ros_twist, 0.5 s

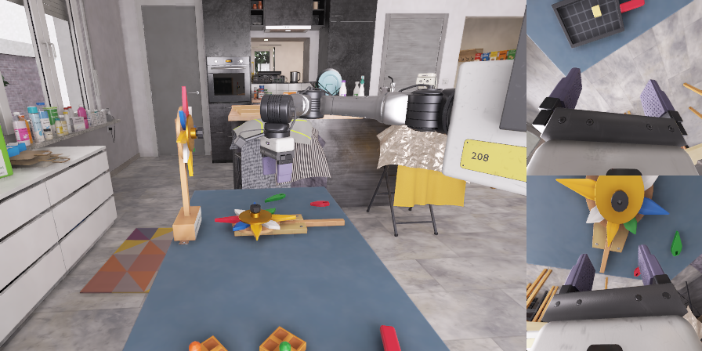R 418 -406 918, 1 0 -100, -7 -100 0, 70. L 488 235 1048, 10 -30 -95, -93 -37 2, 94. Base. Camera 857 248 1159, -49 -82 -30, -85 52 -1

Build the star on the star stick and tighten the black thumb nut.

right_twist: {linear: {x: -0.066, y: 0.031, z: 0.009}, angular: {x: 0.00, y: 0.00, z: 0.11}}
right_gripper: {position: 0.070}
left_twist: {linear: {x: 0.000, y: 0.000, z: 0.000}, angular: {x: 0.00, y: 0.00, z: 0.00}}
left_gripper: {position: 0.094}
cmd_vel: {linear: {x: 0.000, y: 0.000}, angular: {z: 0.000}}
